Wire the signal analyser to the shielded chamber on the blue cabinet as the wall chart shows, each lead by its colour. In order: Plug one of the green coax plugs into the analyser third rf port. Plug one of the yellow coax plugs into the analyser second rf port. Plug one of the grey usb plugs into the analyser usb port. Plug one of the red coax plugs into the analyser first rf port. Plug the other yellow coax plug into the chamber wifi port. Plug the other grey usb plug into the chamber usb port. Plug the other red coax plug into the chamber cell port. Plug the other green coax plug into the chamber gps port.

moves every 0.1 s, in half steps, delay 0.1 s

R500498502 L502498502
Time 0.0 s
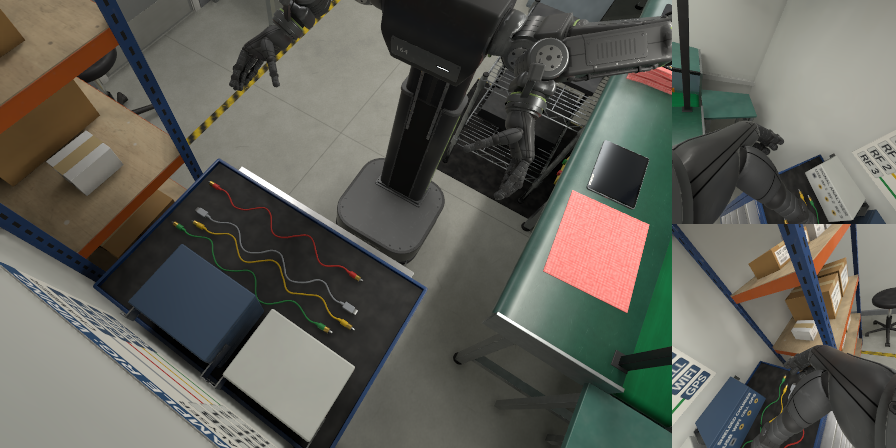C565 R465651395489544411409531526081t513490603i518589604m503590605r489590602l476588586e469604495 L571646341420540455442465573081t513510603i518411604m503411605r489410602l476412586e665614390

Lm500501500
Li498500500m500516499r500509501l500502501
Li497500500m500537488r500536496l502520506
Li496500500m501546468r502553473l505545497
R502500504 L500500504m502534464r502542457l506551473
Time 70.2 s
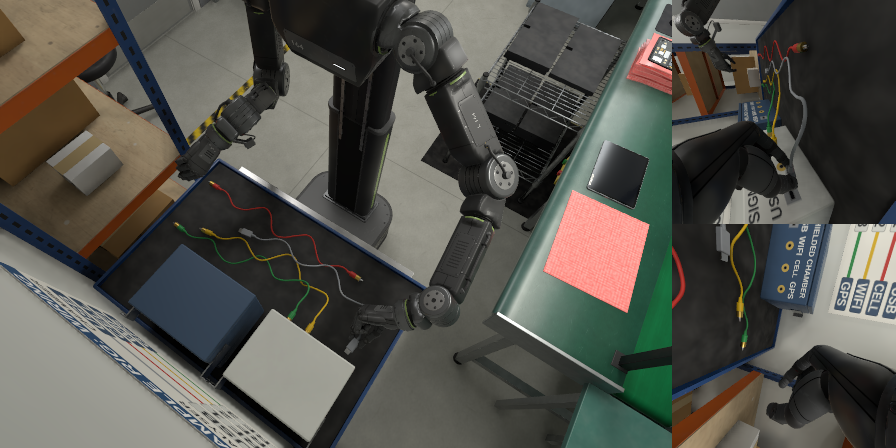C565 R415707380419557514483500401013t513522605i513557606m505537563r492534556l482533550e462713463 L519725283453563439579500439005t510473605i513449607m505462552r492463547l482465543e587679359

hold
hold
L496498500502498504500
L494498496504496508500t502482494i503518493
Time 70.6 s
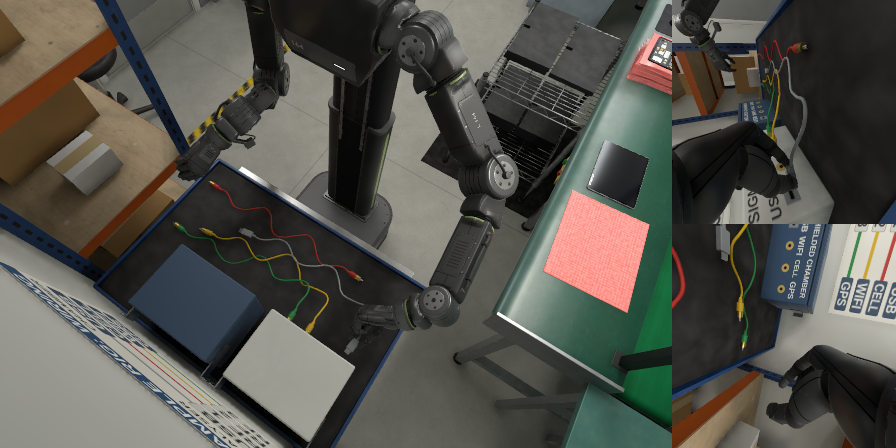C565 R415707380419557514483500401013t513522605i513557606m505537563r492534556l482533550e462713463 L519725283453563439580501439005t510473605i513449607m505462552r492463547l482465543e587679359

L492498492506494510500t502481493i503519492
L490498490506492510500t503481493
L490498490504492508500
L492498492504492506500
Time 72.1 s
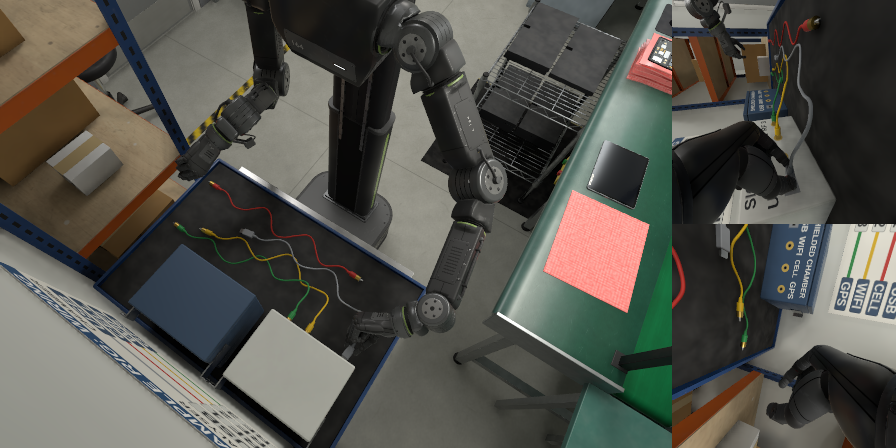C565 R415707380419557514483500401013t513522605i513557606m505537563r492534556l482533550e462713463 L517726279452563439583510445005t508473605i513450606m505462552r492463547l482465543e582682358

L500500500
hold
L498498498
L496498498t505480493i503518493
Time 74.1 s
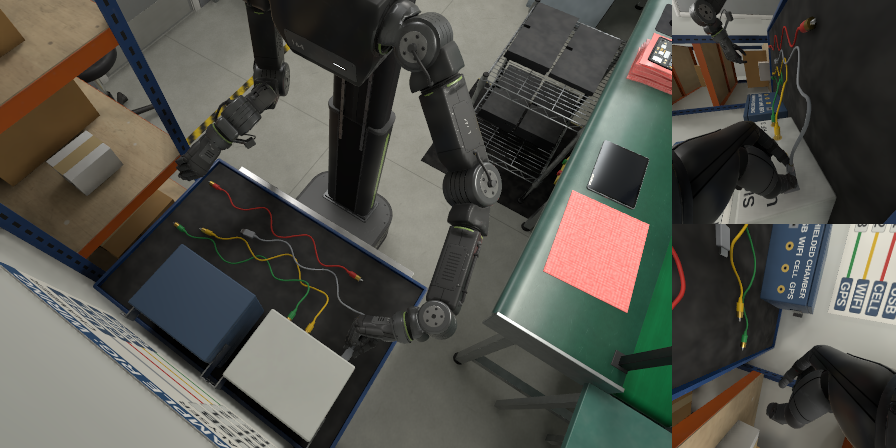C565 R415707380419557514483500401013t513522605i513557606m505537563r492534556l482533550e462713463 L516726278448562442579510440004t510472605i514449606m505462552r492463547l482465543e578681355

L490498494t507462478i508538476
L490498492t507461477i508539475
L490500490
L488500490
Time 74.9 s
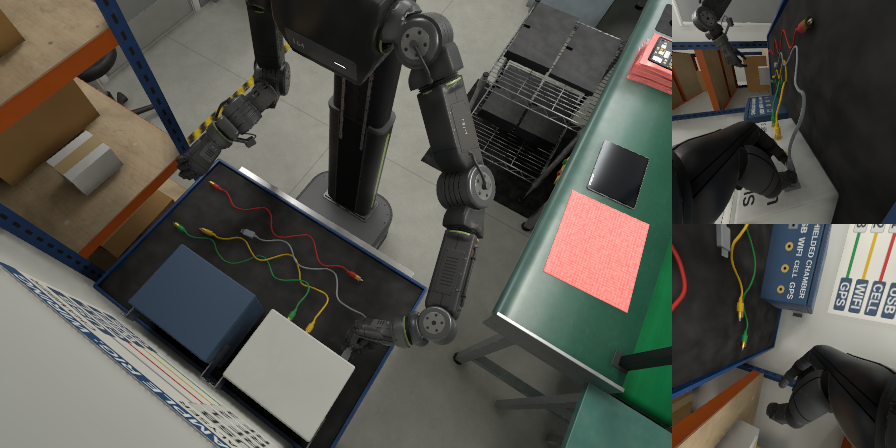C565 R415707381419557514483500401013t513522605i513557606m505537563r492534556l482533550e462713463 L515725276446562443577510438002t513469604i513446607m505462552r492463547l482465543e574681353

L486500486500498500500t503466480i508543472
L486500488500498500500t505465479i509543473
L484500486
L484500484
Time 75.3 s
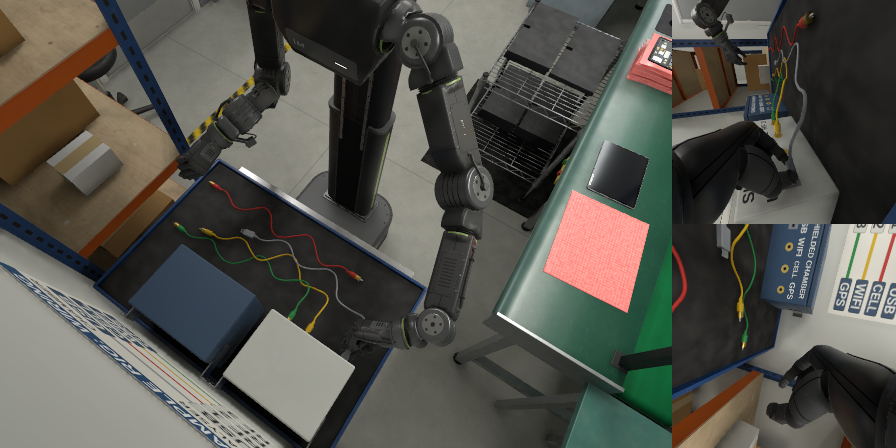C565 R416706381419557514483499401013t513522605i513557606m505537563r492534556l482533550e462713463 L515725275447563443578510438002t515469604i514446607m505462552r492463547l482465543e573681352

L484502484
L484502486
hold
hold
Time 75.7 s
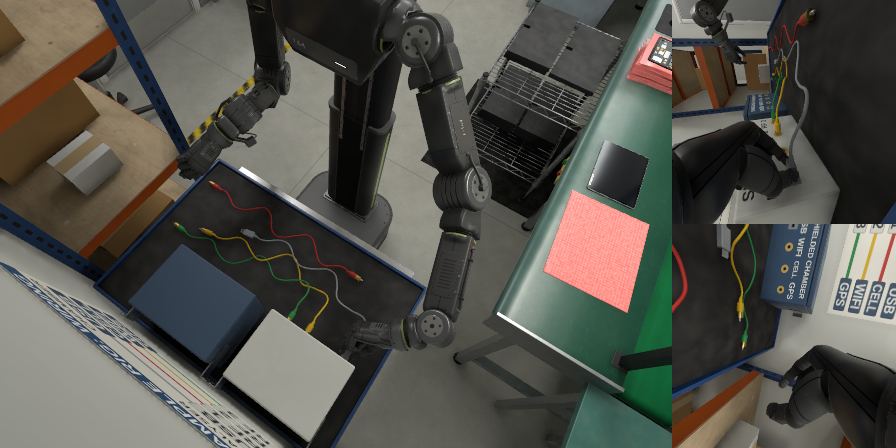C565 R416706381419557514483499401013t513522605i513557606m505537563r492534556l482533550e462713463 L514725275447563443578510438002t516468603i513446607m505462552r492463547l482465543e572680352

L492502500t501471485i506536481
L498502508t500488496i502515496
L498502510500498502500t500501500i500499500
L498500508i500498500
L500494510504496498500t501500499i500497500
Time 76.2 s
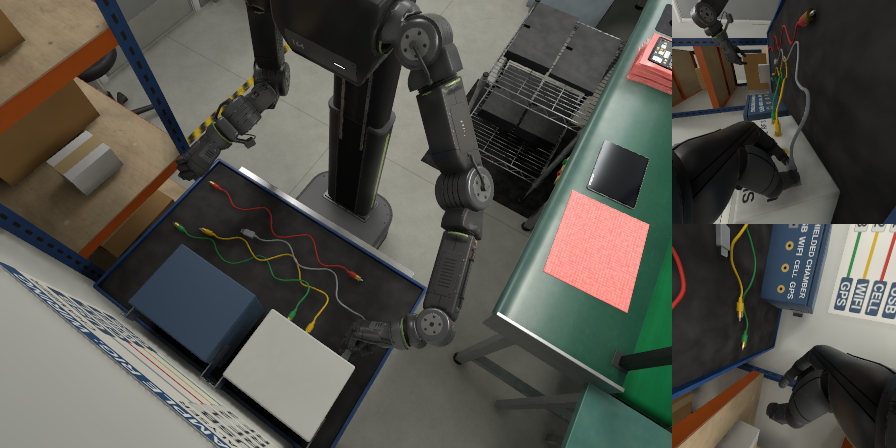C565 R415707380419557514483500401013t513522605i513557606m505537563r492534556l482533550e462713463 L514726275447562443578510439005t516472604i513446607m505462552r492463547l482465543e575681353

L504486514510494494500t501500499i500497500
L510476522518490488500t500503499i499495499m500500501r500500501l500500501
L514464528524486484500t498508500i499495499m500501505r500502503l500501503
L516460534528484482500i499497499m500502506r500501503l501502504
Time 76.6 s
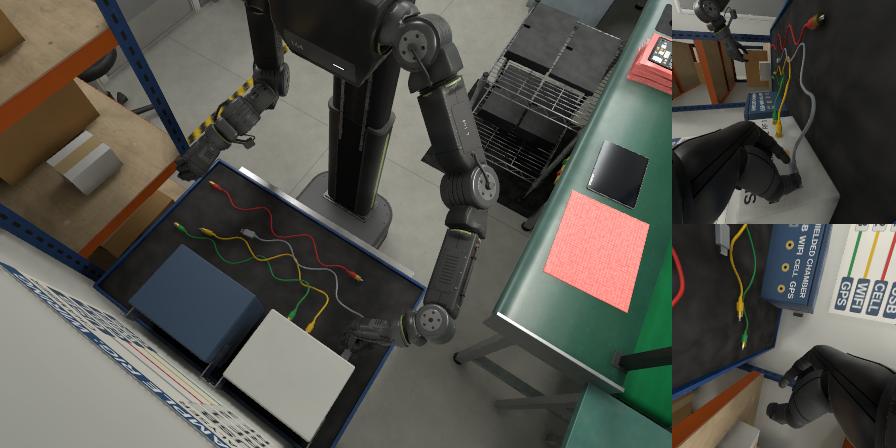C565 R415707380419557514483500401013t513522605i513557606m505537563r492534556l482533550e462713463 L516723277453569445581511443010t516475603i513441606m505462553r492464547l481465543e581679354

L516460538528480482500t498505501i500500499m500501506r500501504l500501502
L512470544520472484500t498501501m500500505l501501504e564452513
L504484552510464488500i500501500m500500502e570450523
L499496558500460492500m500500502r500500502l501501502e568446527
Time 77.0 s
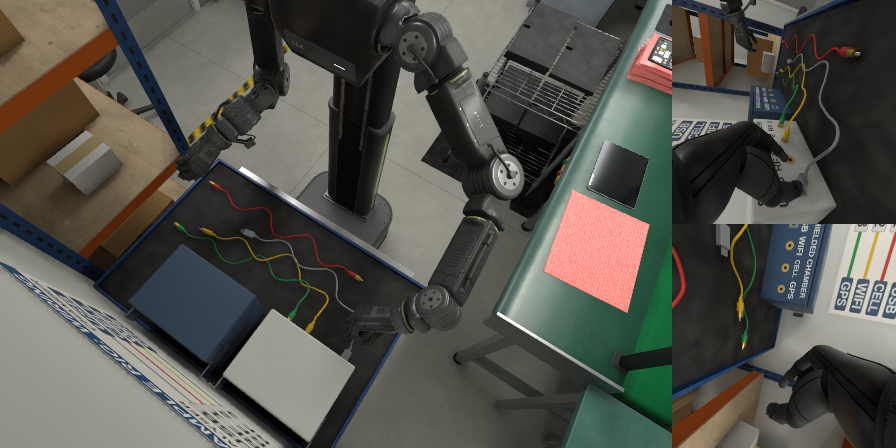C565 R415707380419557514483500401013t513522605i513557606m505537563r492534556l482533550e462714463 L519718284469581450590508457016t513481605i513440605m505464560r492465552l482467548e592670357

L495500560494458496500l500500501
L493502558492458498500r500500502l500500501
L491504558492460498500
L487504560492462500500e522504526
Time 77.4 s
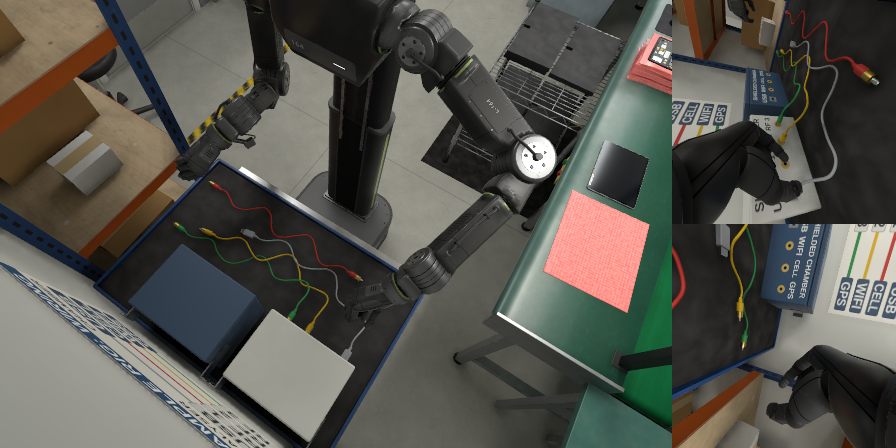C565 R415707380419557514483500401013t513522605i513557606m505537563r492534556l482533550e462713463 L520718293487580441598503482016t513480605i513440606m505464562r492465554l482467550e601660360

L487504560490462500500r500501501
L491502556490458498500
L494500552488454496500
L498500550488452496500
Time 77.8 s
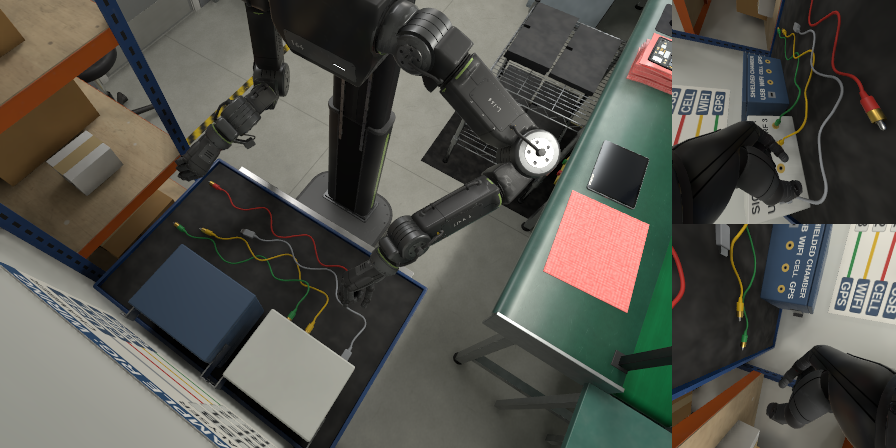C565 R415707380419557514483500401013t513522605i513557606m505537563r492534556l482533550e462714463 L518719303502577436600502505016t513480605i513440606m505464562r492466555l482467550e603671369

L498502550488454496500
L496504552488454496500
L494504552490454494500
L493504554490454494500
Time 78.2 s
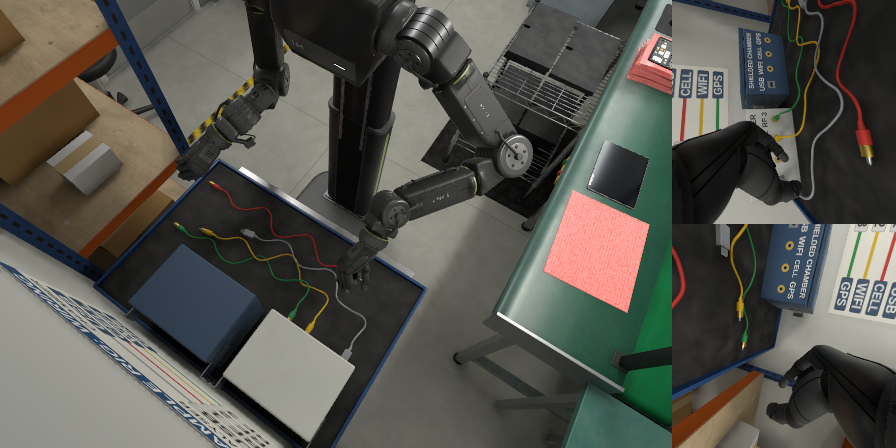C565 R415707380419557514483500401013t513522605i513557606m505537563r492534556l482533550e462713463 L518720312521572434595502532016t513480605i513440606m505464562r492466555l482467550e597689381

L493506554490454494500
L492506552490456494500
L492508550492456494500e423566563
L492516538494456494500e411564569
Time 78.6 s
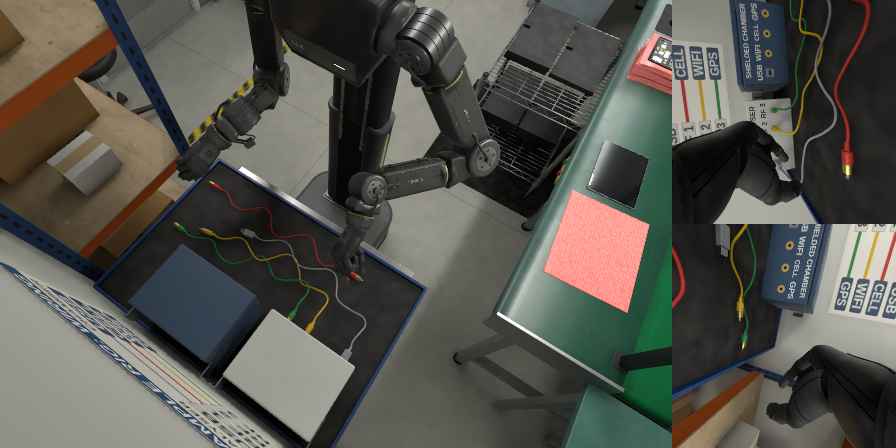C565 R415707380419557514483500401013t513522605i513557606m505537563r492534556l482533550e462713463 L518721321540568439583502556016t513480605i513440606m505464562r492466555l482467550e586701392

L492526526496456494500e401560569
L492532514500460494500e403550563
L492532508500466496500e411538553
L494528504502474498500e426524541
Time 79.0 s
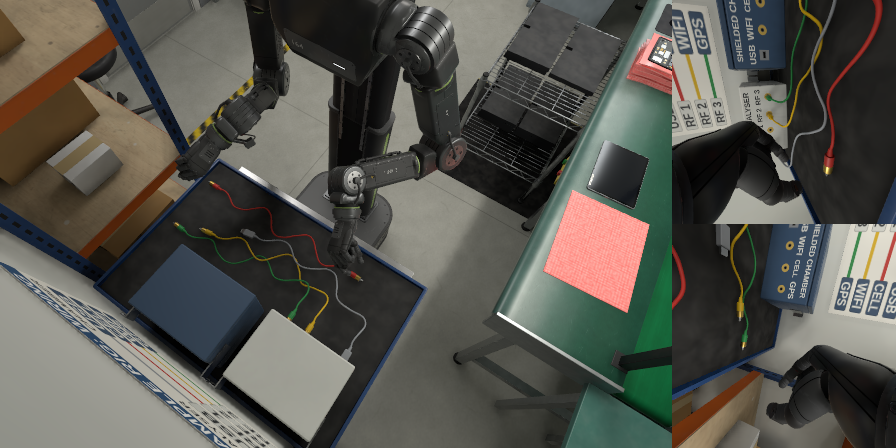C565 R415707380419557514483500401013t513522605i513557606m505537563r492534556l482533550e462713463 L518725325556566450565502576016t513480605i513440606m505464562r492466555l482467550e569710403

L496522502502482498500e446516531
L498512502502490498500e466508516
hold
L500502502
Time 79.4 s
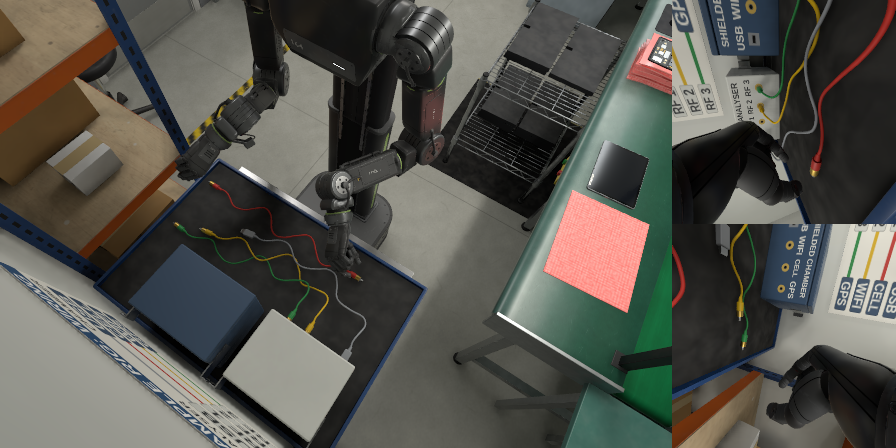C565 R415707380419557514483500401013t513522605i513557606m505537563r492534556l482533550e462713463 L517728326562566457557501582016t513480605i513440606m505464562r492466555l482467550e562712407

hold
hold
hold
L504516498t500498500i500503500
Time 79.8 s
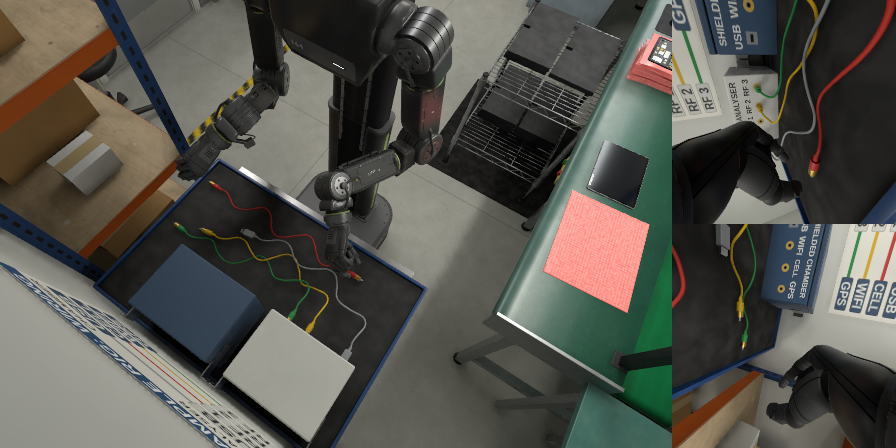C565 R415707380419557514483500401013t513522605i513557606m505537563r492534556l482533550e462713463 L517729325562565457557500582016t513480605i513440606m505464562r492466555l482467550e562712407

L508532496498502498500t500494499i500505499
L508542496t500499500i500502500
L508540498
L504532500500502500500
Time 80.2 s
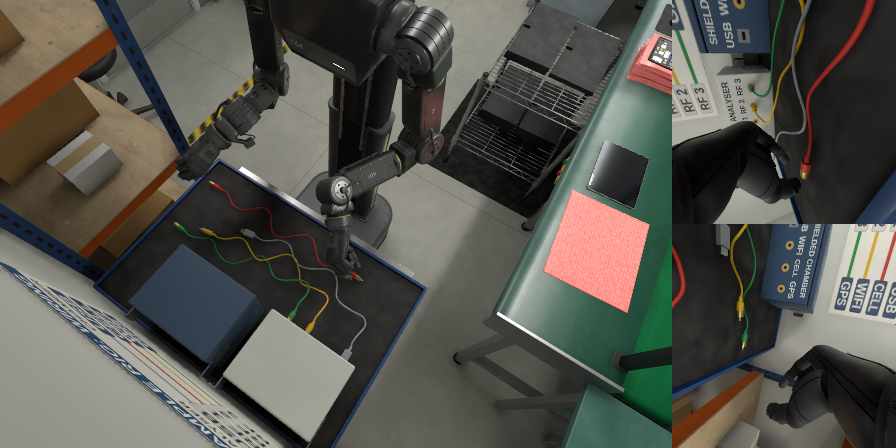C565 R415707380419557514483500401013t513522605i513557606m505537563r492534556l482533550e462713463 L518734324562564456557500582011t513477605i513443605m505464562r492466555l482467550e564712408

L502522502
L500512502
hold
hold
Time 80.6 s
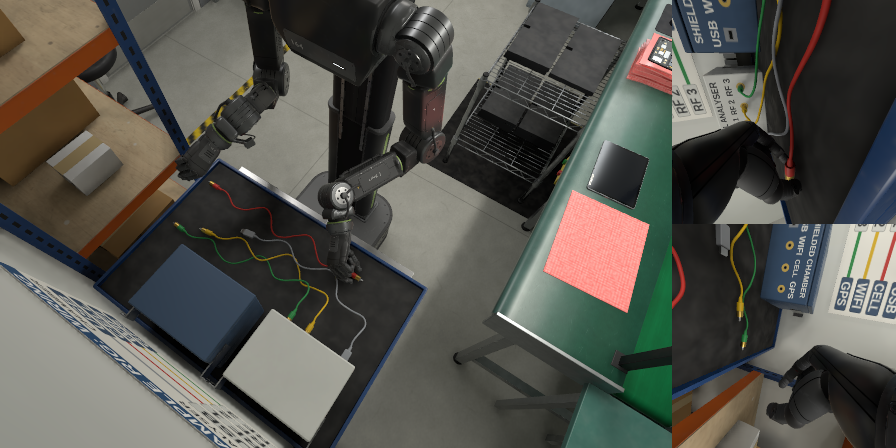C565 R415707380419557514483500401013t513522605i513557606m505537563r492534556l482533550e462713463 L518738324562564455558500581013t512479605i513442606m505464562r492466555l482467550e564712408

Lt501497500i500504500
Lt500494500i500506500
Lt501494500
Lt501494500i501507500
Lt501494500i501508500
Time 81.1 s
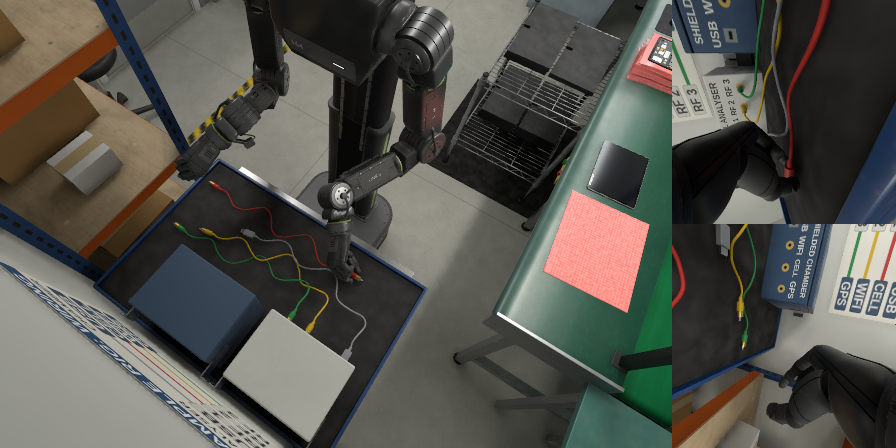C565 R415707380419557514483500401013t513522605i513557606m505537563r492534556l482533550e462713463 L518738324562564455558500581006t512474605i513446606m505464562r492466555l482467550e564712408

Lt500494499i501508499
Lt500498499
Lt501491497i502512496
Lt502484494i503519493m500500498r500500498l500500498
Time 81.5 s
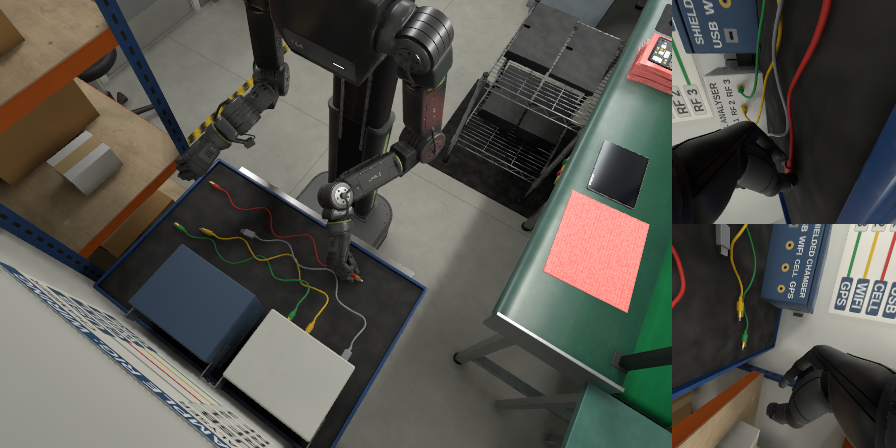C565 R415707380419557514483500401013t513522605i513557606m505537563r492534556l482533550e462713463 L518738324562564455558501581003t512472605i513449607m505464562r492466555l482467550e564712408

Lt502479492i504523490m500500497
L502498502i504522490r500500497l501500498
L502482504500506500500m500500497l501500498
L502464504500514500500t503480492r500500498e514498506
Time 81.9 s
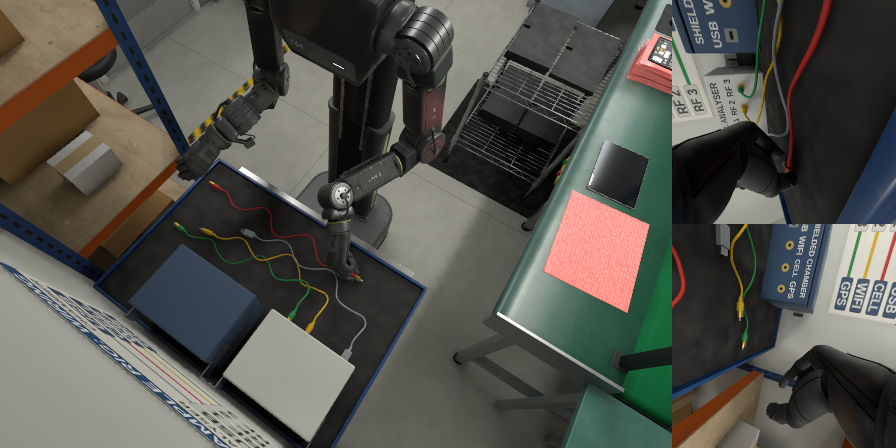C565 R415707380419557514483500401013t513522605i513557606m505537563r492534556l482533550e462713463 L518738324562564455558500581000t512470604i514451606m505464559r492466552l483467548e565712408

L502440502500524500500t503483493i502519492m500500497r500500498l500500498e522494508
L502430498502534500500t503488496i501513495r500500498l500500498e536490496
L502442490504540500500t503489497i499512496m500500497r500500498
L500464480506542502500t504487496i499514495r500500498l500500498
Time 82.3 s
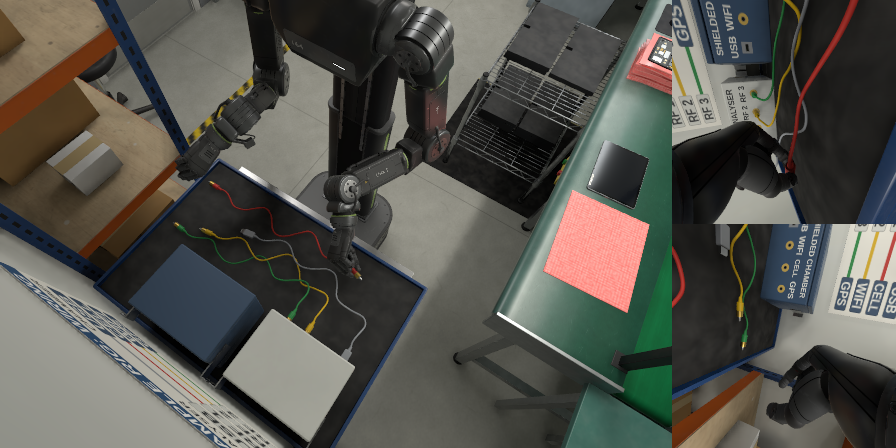C565 R415707380419557514483500401013t513522605i513557606m505537563r492534556l482533550e462713463 L518728324554565447570500571001t511471604i515451606m505464556r492466550l482467545e571710407

L500482472506544502500t504484495i501516494
L498490468508544502500t503482493i503517493m500499499r499499499l500499499
L498492468508546502500t502480492i504519492m500499499
L498492470508544502500t502479491i504521491m500499499
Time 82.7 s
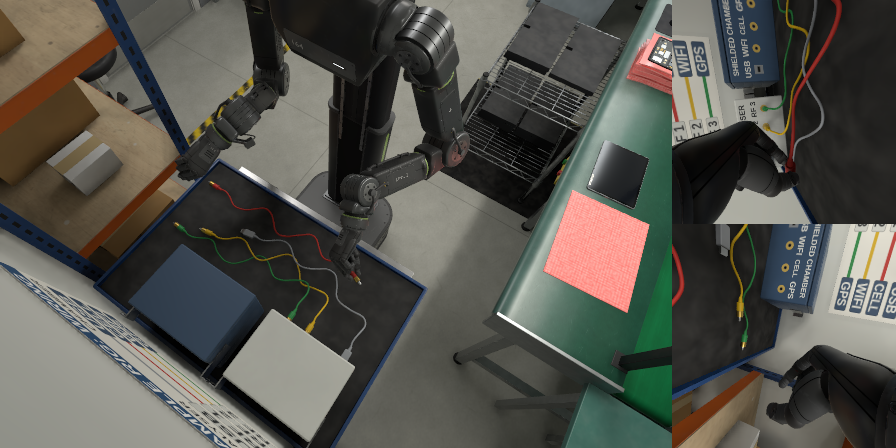C565 R415707380419557514483500401013t513522605i513557606m505537563r492534556l482533550e462713463 L517725318538568437587498550001t514471605i513451606m505463554r492466548l482466544e582705398

L498492470508544502500r500499499l500499499
L498494468508544502500t501480492
L498494468510546504500r500499499
L498494468510546504500
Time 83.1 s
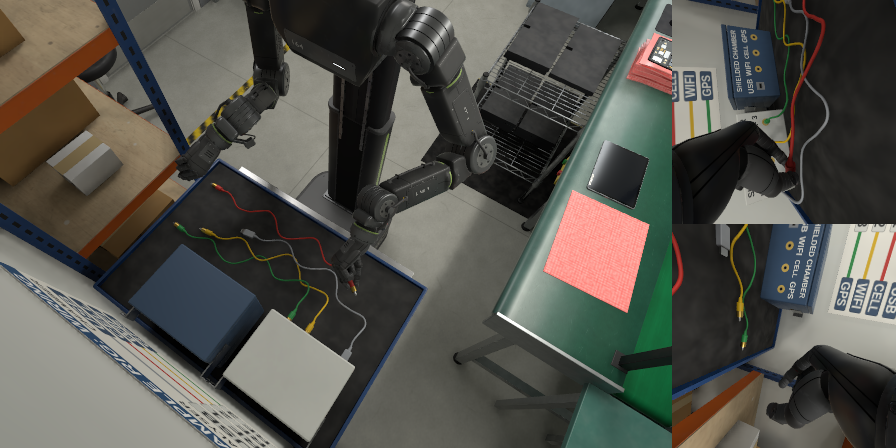C565 R415707380419557514483500401013t513522605i513557606m505537563r492534556l482533550e462713463 L516724312520571432597496524001t514470605i513451606m505462553r492465547l482465543e593694385

L498492468510544502500
L498492466510544502500
L498492466510544502500
L500492466510544502500
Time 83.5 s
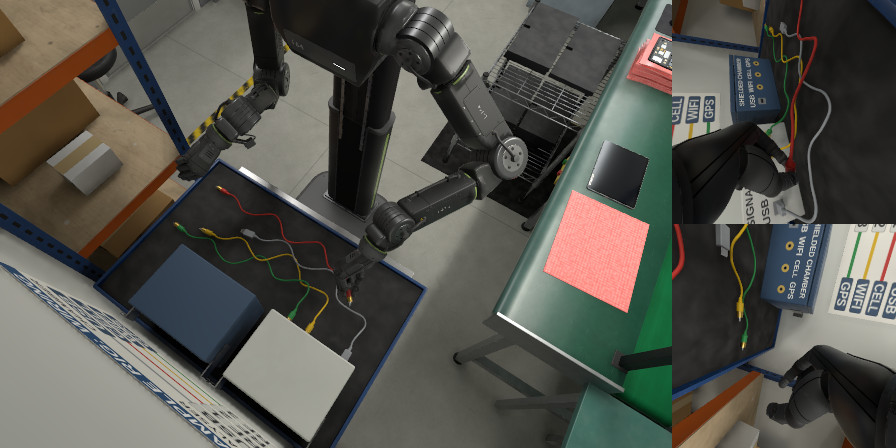C565 R415707380419557514483500401013t513522605i513557606m505537563r492534556l482533550e462713463 L514723307500575434600496496001t514470605i513451606m505462553r492465547l482465543e600678371

L502492464510542502500
L504492462510542502500
L500494460506542504500
L492496460500544506500
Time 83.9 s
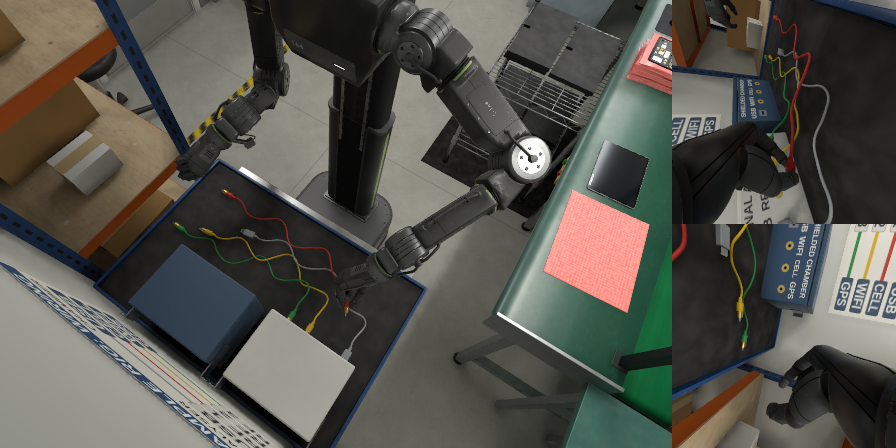C565 R415707380419557514483500401013t513522605i513557606m505537563r492534556l482533550e462713463 L514722300483579441595498470001t514470605i513451606m505462553r492465547l482465543e598667361

L484504462490540510500
L478510464482536514500
L480516470478530514500t500483493i503519492r500499500
L482514474480524512500t499489496i502513495
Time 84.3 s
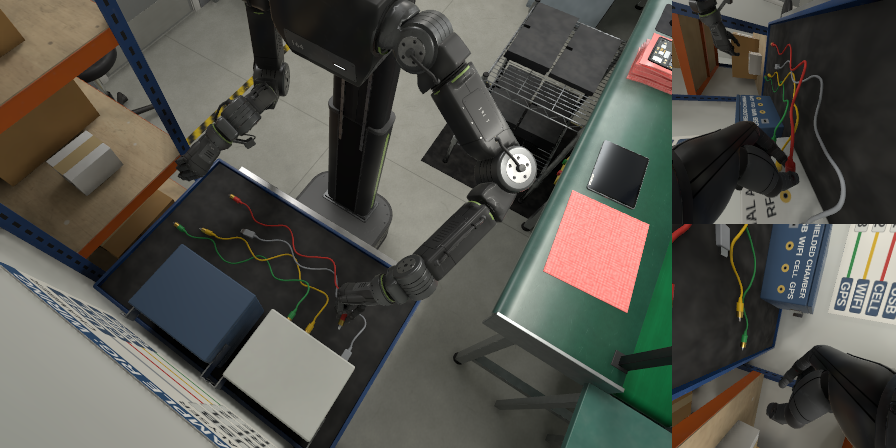C565 R415707380419557514483500401013t513522605i513557606m505537563r492534556l482533550e462713463 L510723293464574443586501448001t514470605i514451606m505462553r492465547l482465543e590676360

L486512482482516510500t499490497i499511496
L490508488486512506500t504491498i497511496
L494504494t505490497
L496500498t505489497i501511497
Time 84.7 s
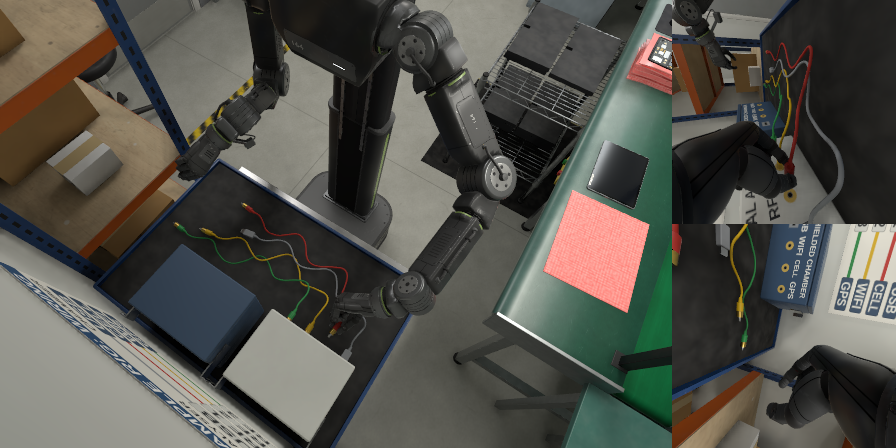C565 R415707380419557514483500401013t513522605i513557606m505537563r492534556l482533550e462713463 L508725289454566440580501439002t512471605i514451606m505462553r492464547l482465543e586681359

L498498500498500500500
L500498502
Lt500489497i502511496
hold
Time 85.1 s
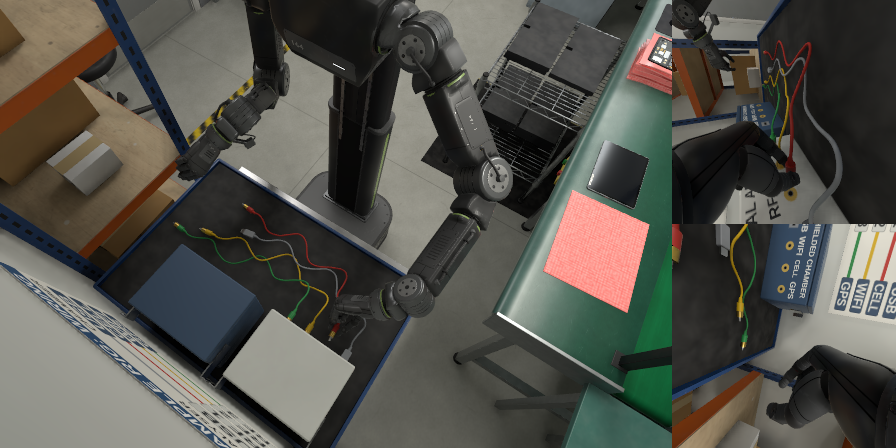C565 R415707380419557514483500401013t513522605i513557606m505537563r492534556l482533550e462713463 L507726289454565440579500439002t515471605i513451607m505462553r492464547l482465543e585681359

hold
hold
Lt500487496i502513496
L496498500t500486495i502514495
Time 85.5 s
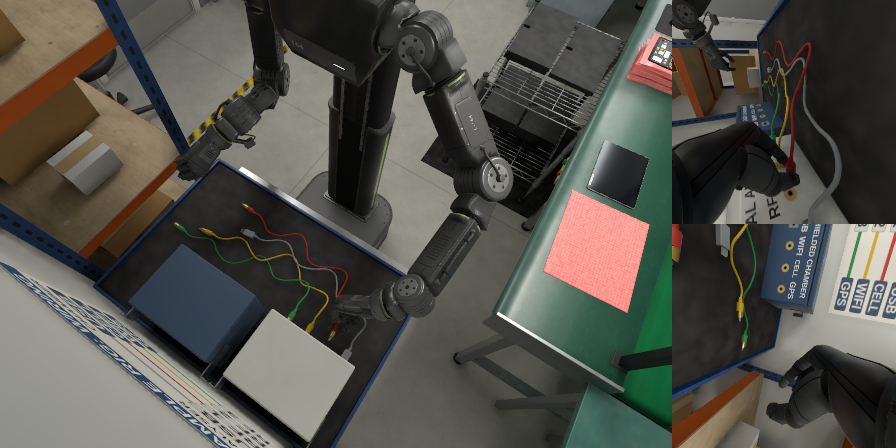C565 R415707380419557514483500401013t513522605i513557606m505537563r492534556l482533550e462713463 L507726289454565440579500439002t514471605i514451606m505462553r492464547l482465543e585681359

L492498496500502500500
L490498494
L490498492
L492498492
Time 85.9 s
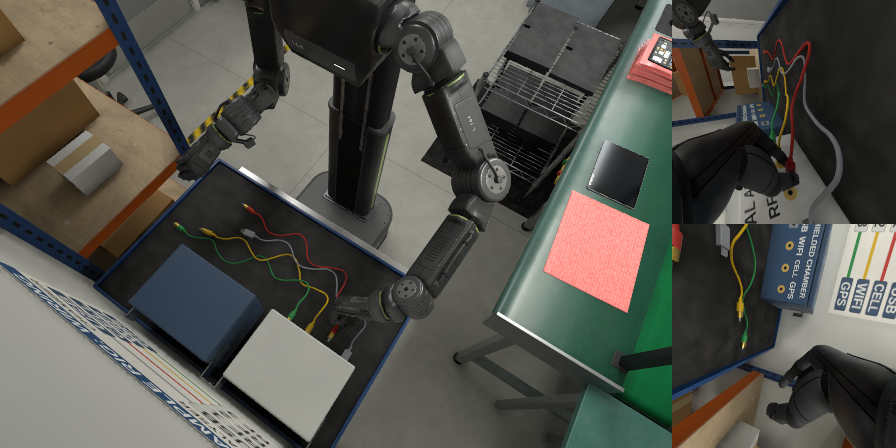C565 R415707380419557514483500401013t513522605i513557606m505537563r492534556l482533550e462713463 L506726287453565440579500438002t514471605i513451606m505462553r492464547l482465543e583682358

L492496492
L494496492
L494498492
L494498494
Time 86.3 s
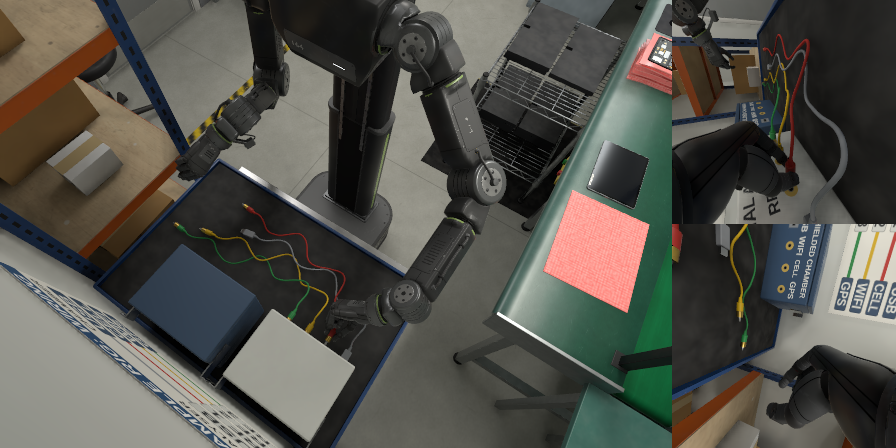C565 R415707380419557514483500401013t513522605i513557606m505537563r492534556l482533550e462713463 L505726285453565440579500438002t514471605i513451606m505462553r492464547l482465543e581682357

L494498496
L494498498
L496498498
L496496498
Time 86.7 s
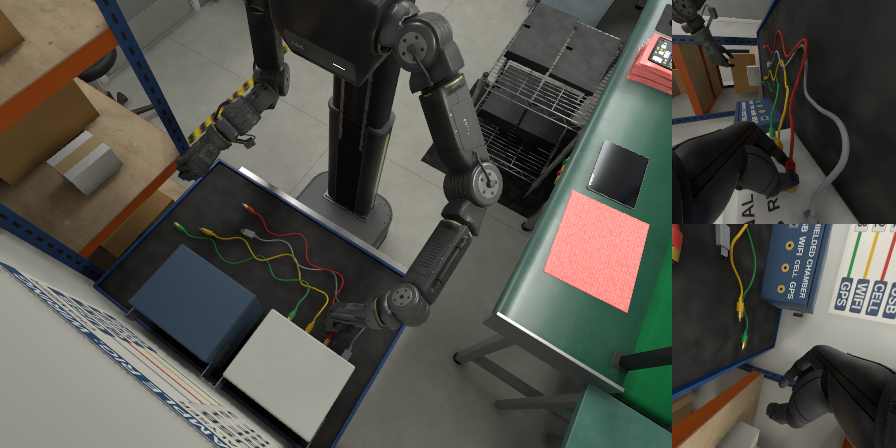C565 R415707380419557514483500401013t513522605i513557606m505537563r492534556l482533550e462713463 L504726284453565440579500438002t514471605i513451606m505462553r492464547l482465543e579682356

L496496496
L494498496
L494498494t500484494i503517493
L500498504t500480492i504521491
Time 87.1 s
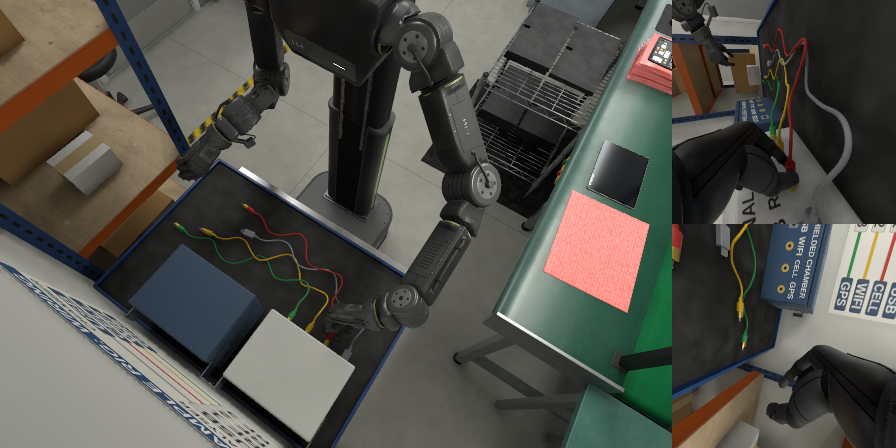C565 R415707380419557514483500401013t513522605i513557606m505537563r492534556l482533550e462713463 L504726283453565440579500438001t514470605i513451606m505462553r492464547l482465543e578682356

hold
hold
Lt500480492
hold
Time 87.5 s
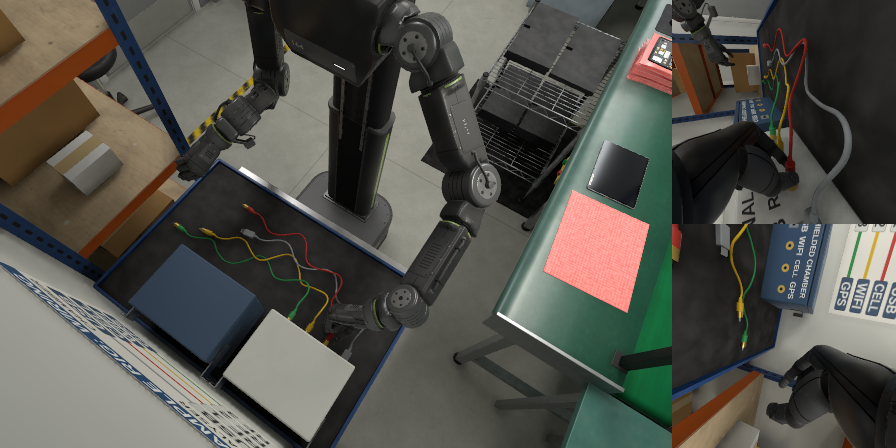C565 R415707380419557514483500401013t513522605i513557606m505537563r492534556l482533550e462713463 L504726284453565440579500438001t514470605i513451606m505462553r492464547l482465543e579682356

hold
L496498500t499487495i503515494
L494498496
L492498494t499485495i503516494
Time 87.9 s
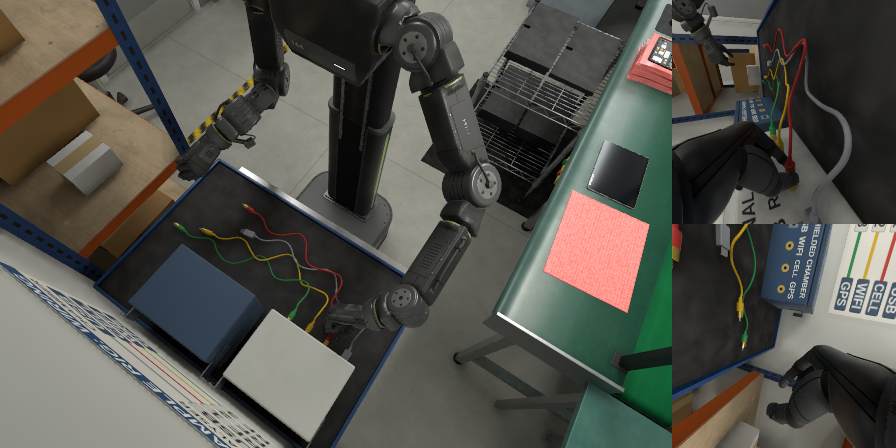C565 R415707380419557514483500401013t513522605i513557606m505537563r492534556l482533550e462713463 L504725283453565440579500438002t514471605i514451606m505462553r492464547l482465543e578682356

L492500494t499482494i502518493
Lt499479492i502520491
Lt500478491i504524489
L494498496t500476489i505526487
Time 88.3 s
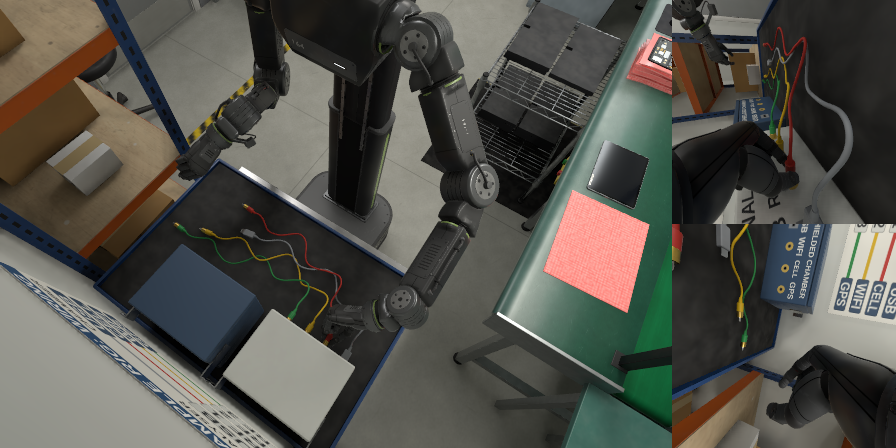C565 R415707380419557514483500401013t513522605i513557606m505537563r492534556l482533550e462713463 L503726283453565440579500438001t514470605i514451606m505462553r492464547l482465543e577682356

Lt500473487i505528485
Lt500474488
hold
hold
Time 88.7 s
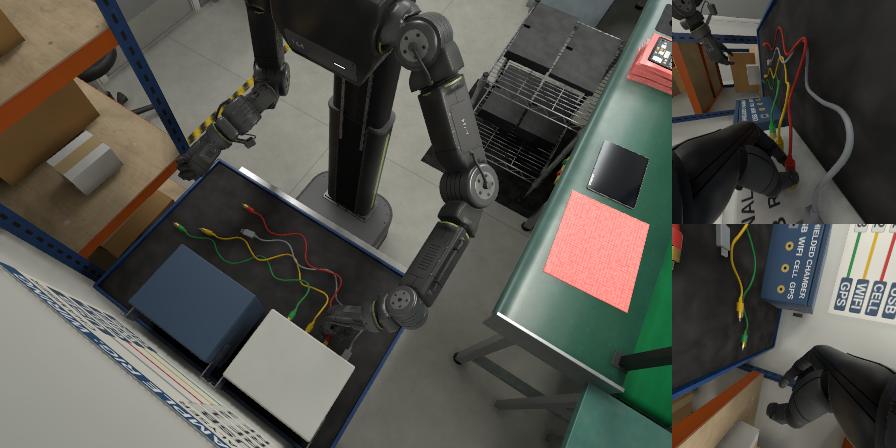C565 R415707380419557514483500401013t513522605i513557606m505537563r492534556l482533550e462713463 L503726283453565440579500438001t514470604i514451606m505462553r492464547l482465543e577682355

L496498496500504500500
L496500494500510500500
L498500492498514500500
L496500492498516500500
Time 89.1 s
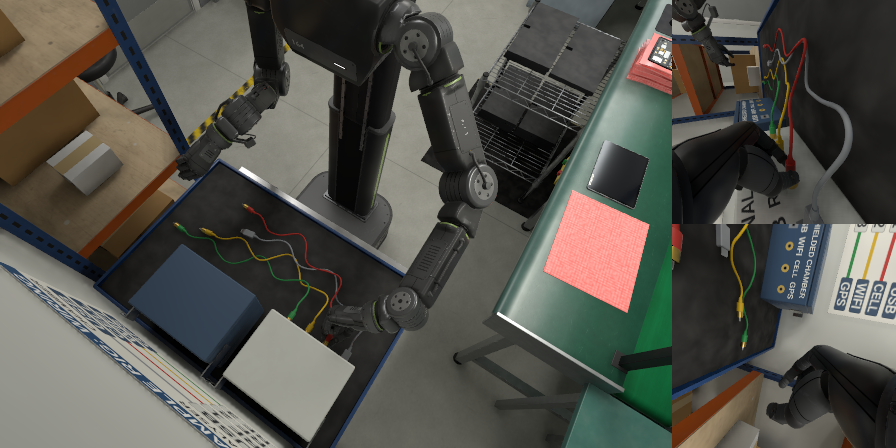C565 R415707380419557514483500401013t513522605i513557606m505537563r492534556l482533550e462713463 L503726283451565442577500436001t515470604i514451606m505462553r492464547l482465543e576682354

L494498490498514502500
L492498490
L490498490
L490498488500502500500t498474487i505529484
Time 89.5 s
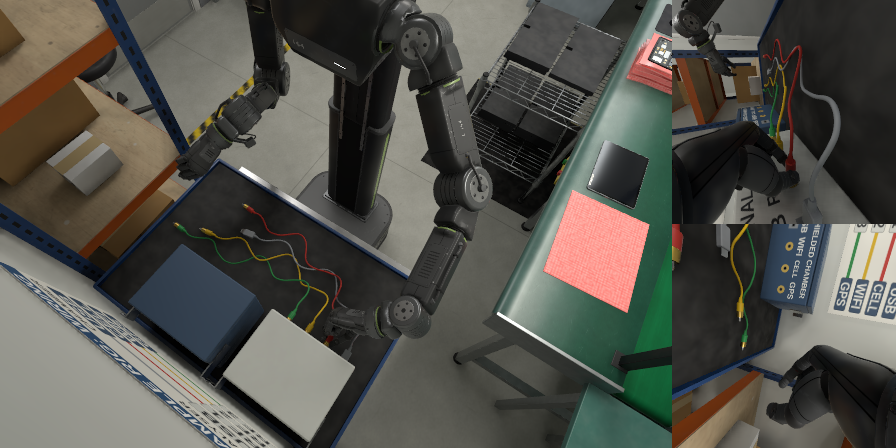C565 R415707380419557514483500401013t513522605i513557606m505537563r492534556l482533550e462713463 L504725282447564445572500430000t515470604i514451606m505462553r492464547l482465543e573682353

L488500488
L486500486
L488500488
Lt501474488i505529485
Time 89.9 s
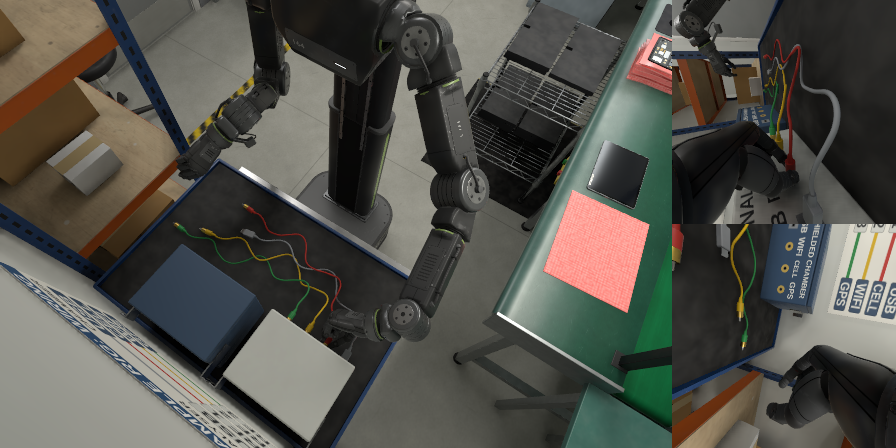C565 R415707380419557514483500401013t513522605i513557606m505537563r492534556l482533550e462713463 L503726281446565446571500430000t515469604i514451606m505462553r492464547l482465543e571681352

hold
hold
hold
L496500500t499476490i504527487
L500500506t499489496i501513495
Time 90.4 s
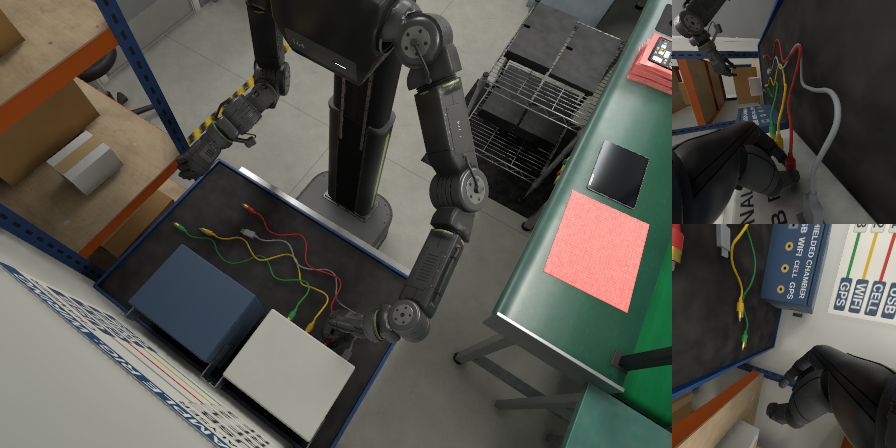C565 R415707381419557514483500401013t513522605i513557606m505537563r492534556l482533550e462713463 L503725281446565446571500430000t516469604i514450606m505462553r492464547l482465543e571681352

L500500506t501500500i499500500
L500498506t501501500i500499500
L502490510502496496500t501501500i501498500
L506482516508492492500t500501500i500498500
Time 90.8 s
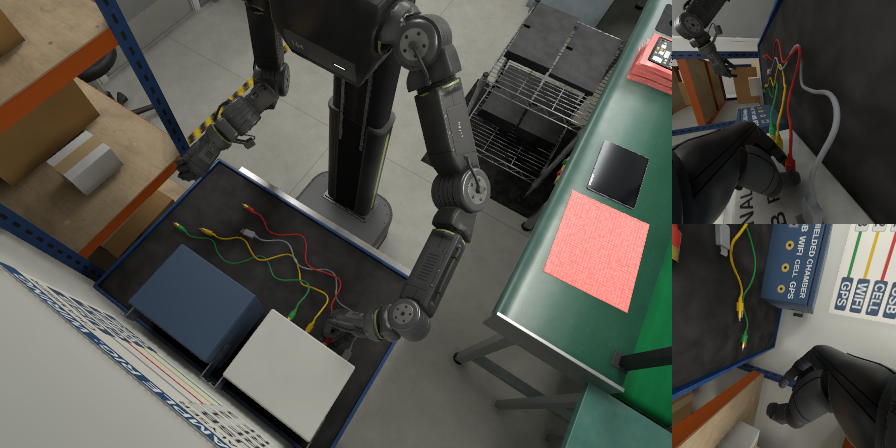C565 R415707380419557514483500401013t513522605i513557606m505537563r492534556l482533550e462713463 L503726281446565446571500430004t516472605i513449606m505462553r492464547l482465543e573682353

L512468526516488486500t500503499i500496499
L516456536520484484500t498507499i499494499m500502503r500502502l500501503
L514454546520476482500t497506500m500502504r500503503
L507458554514468484500i499498500m500499506r500502506l500502505
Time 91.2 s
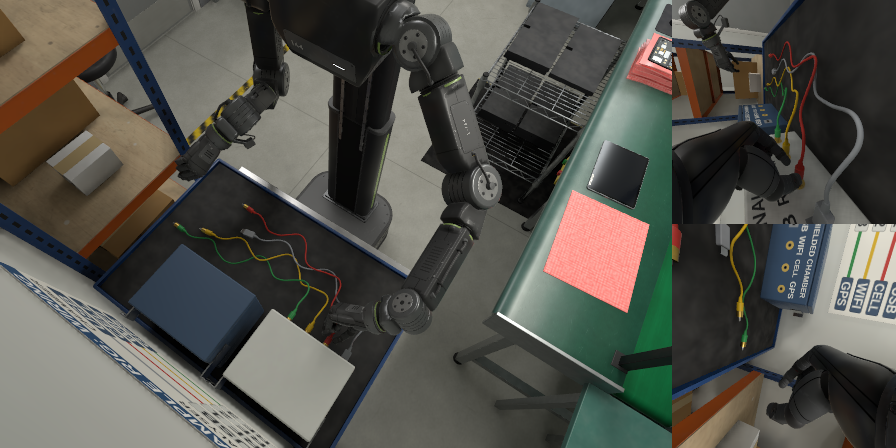C565 R415707380419557514483500401013t513522605i513557606m505537563r492534556l482533550e462713463 L506720286457574448577500436010t515477604i513444605m505464555r492465548l482466544e582677354

L495468558504462492500m500500505l500500503
L483478560496458498500t499500500m500500502r500500503l500500502
L475484560490458502500m500500502r500500502l501500501
L471484560488458502500m500500502l500500501
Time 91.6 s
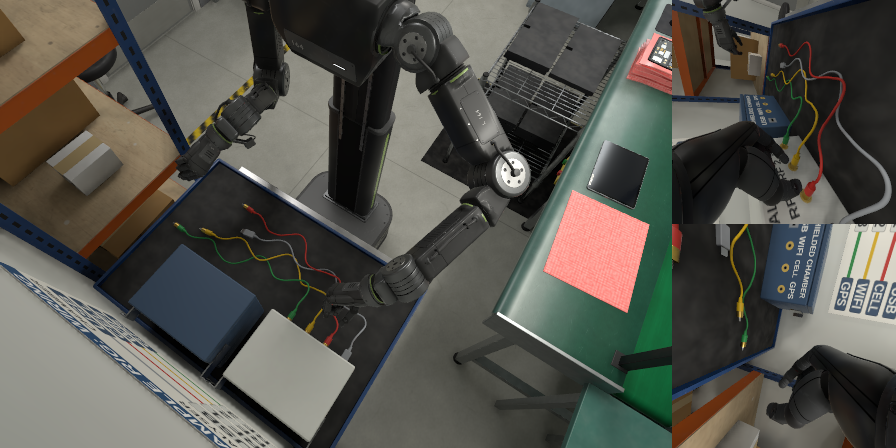C565 R415707380419557514483500401013t513522605i513557606m505537563r492534556l482533550e462713463 L506716295475577441590496457013t513479604i512443606m505464559r492467553l482467548e593670357

L471484562488458504500r500500502l500500501
L471484560488458504500m500500502l500500501
L473484556488456504500
L473484554486454502500
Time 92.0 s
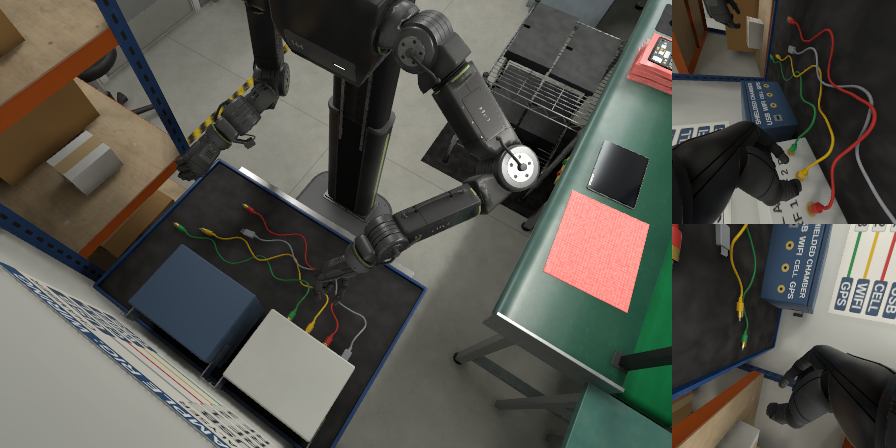C565 R415707380419557514483500401013t513522605i513557606m505537563r492534556l482533550e462713463 L501713305490572432598495481013t513479604i512443606m505464562r492467555l482467549e594676362

L475484552486454502500
L475484552486454500500
L475486554486454500500
L475486554486454500500
